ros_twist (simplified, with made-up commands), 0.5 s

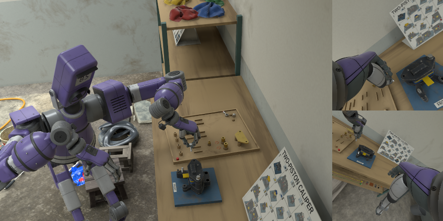R 481 -54 1089, 0 1 -100, 67 74 0, 96, tips 15 -12 123, 21 106 124, 4 106 125, -13 107 122. L 446 366 988, 4 5 -100, -53 -84 -6, 5, tips 15 -36 124, 24 -54 125, 6 -58 125, -10 -43 56. Base. Camera 1479 -371 2014, -71 43 -55, 56 83 -7

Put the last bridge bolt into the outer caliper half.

right_twist: {linear: {x: 0.000, y: 0.000, z: 0.000}, angular: {x: 0.00, y: 0.00, z: 0.00}}
right_gripper: {position: 0.096}
right_thumb: {thumb_x: 0.000, thumb_y: 0.000, thumb_z: 0.000}
right_index: {index_x: 0.000, index_y: 0.000, index_z: 0.000}
right_middle: {middle_x: 0.000, middle_y: 0.000, middle_z: 0.000}
right_ring: {ring_x: 0.000, ring_y: 0.000, ring_z: 0.000}
left_twist: {linear: {x: 0.065, y: -0.018, z: -0.021}, angular: {x: 0.01, y: 0.00, z: 0.72}}
left_gripper: {position: 0.000}
left_thumb: {thumb_x: 0.000, thumb_y: 0.000, thumb_z: 0.000}
left_index: {index_x: 0.000, index_y: 0.000, index_z: 0.000}
left_middle: {middle_x: 0.000, middle_y: 0.000, middle_z: 0.000}
left_ring: {ring_x: 0.000, ring_y: 0.000, ring_z: 0.000}
cmd_vel: {linear: {x: 0.000, y: 0.000}, angular: {z: 0.000}}
